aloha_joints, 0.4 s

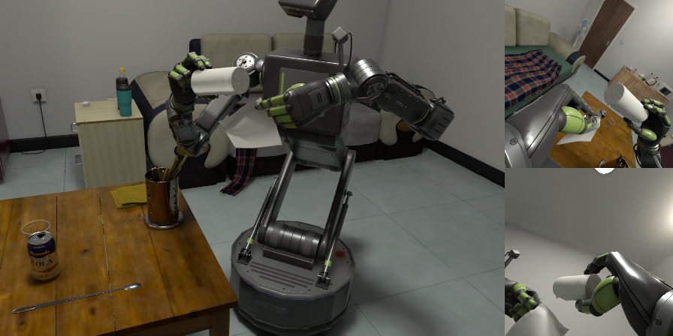R joints 45 18 -17 94 136 -16 -72, 599 -83 1091, 57 81 11, 11 -21 97, 51, tips 15 10 124, 24 74 125, 7 77 126, -10 43 56, -22 42 51. L joints 90 36 -63 74 107 -50 54, 617 58 1058, -10 -92 -38, -99 9 5, 0, tips 15 -39 125, 18 -52 126, 6 -45 63, -10 -43 56, -22 -42 51. Torso joints 232. Camera 1427 360 1323, -84 -33 -43, -39 92 5
[1.568, 0.632, -1.091, 1.299, 1.875, -0.872, 0.947, 0.00, 0.015, -0.039, 0.125, 0.018, -0.052, 0.126, 0.006, -0.045, 0.063, -0.010, -0.043, 0.056, -0.022, -0.042, 0.051, 0.784, 0.314, -0.305, 1.638, 2.380, -0.276, -1.259, 0.53, 0.015, 0.010, 0.124, 0.024, 0.074, 0.125, 0.007, 0.077, 0.126, -0.010, 0.043, 0.056, -0.022, 0.042, 0.051, 0.232]

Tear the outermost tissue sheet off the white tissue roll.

[1.568, 0.632, -1.091, 1.300, 1.875, -0.871, 0.947, 0.00, 0.016, -0.052, 0.121, 0.019, -0.041, 0.122, 0.006, -0.045, 0.063, -0.010, -0.043, 0.056, -0.021, -0.041, 0.051, 0.784, 0.313, -0.304, 1.638, 2.381, -0.276, -1.259, 0.37, 0.016, 0.028, 0.122, 0.023, 0.067, 0.125, 0.006, 0.069, 0.124, -0.011, 0.043, 0.056, -0.022, 0.042, 0.051, 0.232]
